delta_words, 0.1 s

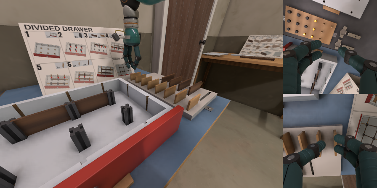R -43 108 464, -1 100 0, -63 -1 78, 15, tips 0 -17 145, 12 16 146, -12 15 147. L -460 -45 -29, 0 100 0, -81 0 58, 31, tips 0 25 145, 12 -23 147, -12 -23 147. Base. Head -30 30. Camera 189, 0 50 87, 100 0 0

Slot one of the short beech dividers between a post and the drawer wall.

R right 11 down 13 away 23 tipaway 0 open 1t500500500i500500500m500500500 L right 0 open 1t500501500i500499500m500499500 B500500500 E500500
